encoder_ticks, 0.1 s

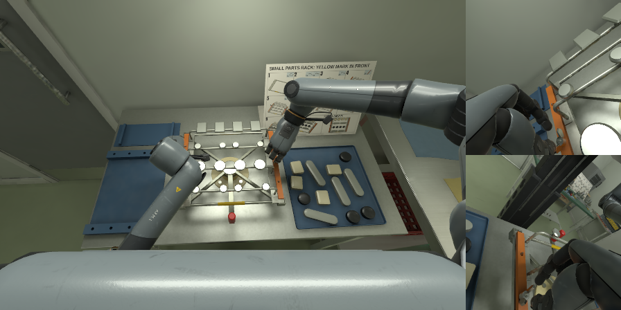R joints 66 54 -88 89 124 -69 -117, 473 -154 136, 6 11 -99, -85 53 1, 5, tips 17 31 124, 25 62 125, 6 44 75, -13 40 67. L joints -9 17 -32 116 -21 -78 47, 459 180 138, -2 10 -99, -97 -24 0, 5, tips 17 -31 124, 25 -61 125, 6 -44 75, -13 -40 67. Torso joints 868. Base. Head 0 60. Camera 117 -1 752, 50 0 -87, 0 -100 0
2803,2659,1050,3060,3454,1261,714,5,17,31,124,25,62,125,6,44,75,-13,40,67,1947,2240,1679,3366,1805,1165,2578,5,17,-31,124,25,-61,125,6,-44,75,-13,-40,67,868,0,0,2048,2047,2730

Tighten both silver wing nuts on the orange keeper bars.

2821,2596,1039,3013,3410,1155,589,5,16,32,124,24,62,125,6,44,75,-13,40,67,1986,2189,1662,3304,1724,1049,2742,5,17,-31,124,25,-61,125,6,-44,75,-13,-40,67,869,0,0,2048,2048,2730
